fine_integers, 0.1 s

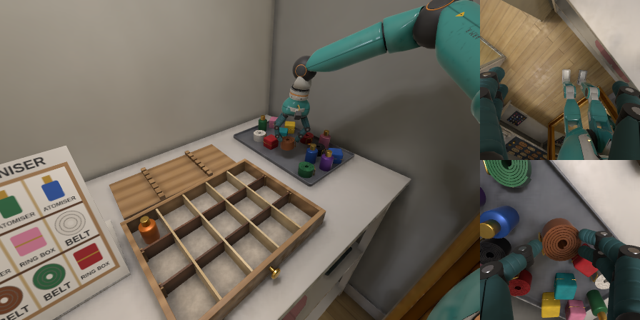R 290 -675 930, 9 1 -100, 99 8 9, 44, tips 0 -30 145, 12 30 146, -12 30 147. L 465 200 1059, 1 0 -100, 0 -100 0, 126, tips 0 75 145, 12 -74 147, -12 -74 147. Base. Camera 339 27 1323, 15 -80 -58, -98 -17 -2
29037,-67540,93046,20846,22712,1107,4352,0,-3029,14496,1151,3024,14633,-1151,3044,14670,46519,20042,105927,31410,15,102,12610,0,7515,14544,1151,-7409,14653,-1152,-7409,14653,0,0,0

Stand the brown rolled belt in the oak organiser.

31456,-63192,94446,21135,22430,1095,2884,0,-2274,14369,1151,2412,14522,-1152,2453,14560,46569,20062,105886,31406,17,97,12610,0,7516,14543,1152,-7410,14652,-1151,-7410,14652,29,-5,3
